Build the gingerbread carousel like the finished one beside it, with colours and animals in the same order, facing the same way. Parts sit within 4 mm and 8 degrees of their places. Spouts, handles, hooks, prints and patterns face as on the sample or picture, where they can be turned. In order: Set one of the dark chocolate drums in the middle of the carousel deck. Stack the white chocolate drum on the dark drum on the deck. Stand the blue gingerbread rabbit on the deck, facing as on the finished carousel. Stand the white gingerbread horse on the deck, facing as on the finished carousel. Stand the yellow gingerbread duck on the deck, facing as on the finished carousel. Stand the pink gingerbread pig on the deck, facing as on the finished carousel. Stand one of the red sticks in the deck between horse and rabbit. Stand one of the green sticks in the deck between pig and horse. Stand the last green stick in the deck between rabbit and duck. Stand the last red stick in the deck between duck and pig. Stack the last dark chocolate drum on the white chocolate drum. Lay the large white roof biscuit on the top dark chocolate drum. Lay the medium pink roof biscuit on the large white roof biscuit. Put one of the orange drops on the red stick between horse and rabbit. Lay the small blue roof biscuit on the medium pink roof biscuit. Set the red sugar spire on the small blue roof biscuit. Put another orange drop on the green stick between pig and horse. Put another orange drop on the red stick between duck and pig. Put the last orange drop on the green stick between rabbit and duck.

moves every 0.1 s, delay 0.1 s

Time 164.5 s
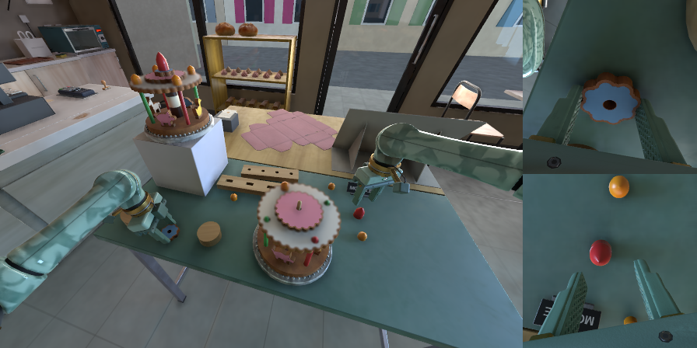C542 R584618344500600500403500477048e615549281 L428635331524597502495499600053e388590264 E500541

R504508500 L500500499
R501502499500501500500
hold
hold
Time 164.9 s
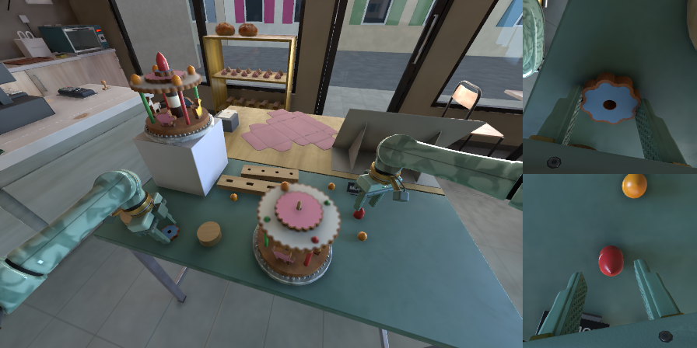C542 R586624344500600500403500477048e615552281 L428635331524597502495499600053e388590264 E500541

R500503501 L500496500
R499507502 L500491500
R499514502 L500484500
R499519501 L500478499
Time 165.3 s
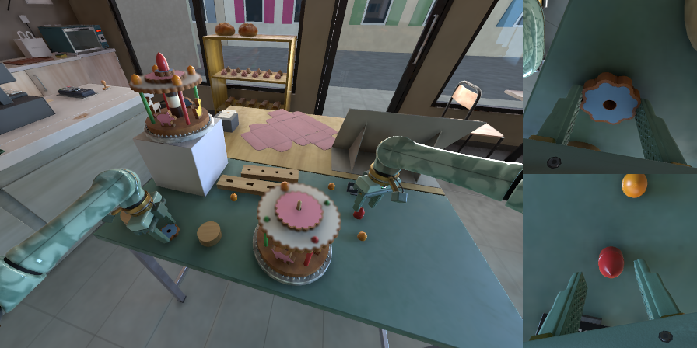C542 R586625345500600500403500477048e614552281 L428633331524597502495499600053e387589264 E500541

R499521500e495507503 L500473499
R500518500 L500472500
R500513499 L500477500
R500508499 L500484499
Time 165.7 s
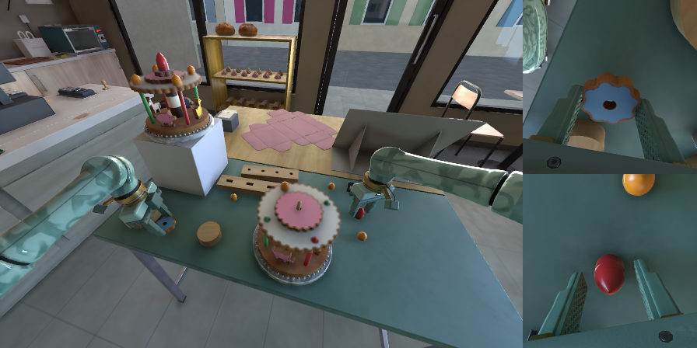C542 R586634345500600500403500477048e612556282 L428623332524597502495499600053e384584266 E500541

L500491499
hold
hold
R500499500500500500479
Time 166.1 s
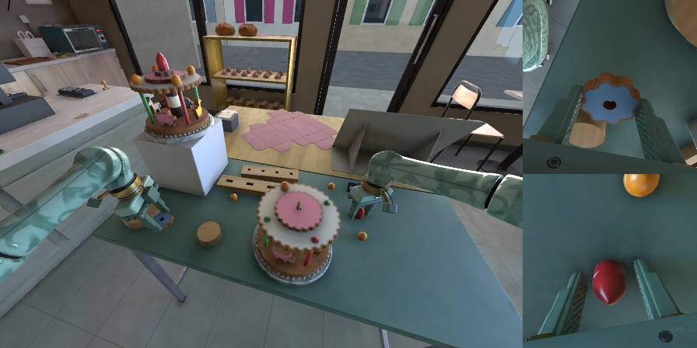C542 R586636345500600500403500477048e612557282 L428618331524597502495499600053e383581267 E500541

hold
hold
R500499499500500500497
hold
hold
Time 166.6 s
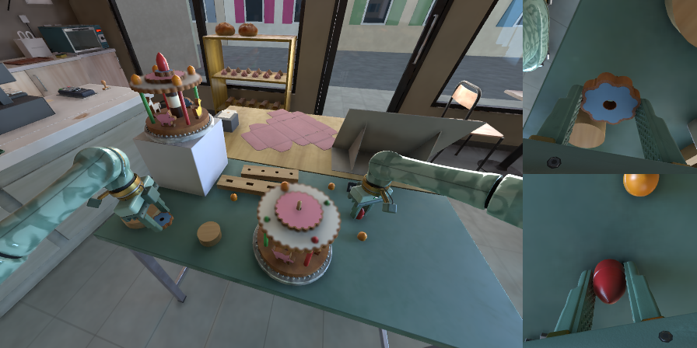C542 R586636345500600500403500477029e612557283 L428618331524597502495499600053e383581267 E500541

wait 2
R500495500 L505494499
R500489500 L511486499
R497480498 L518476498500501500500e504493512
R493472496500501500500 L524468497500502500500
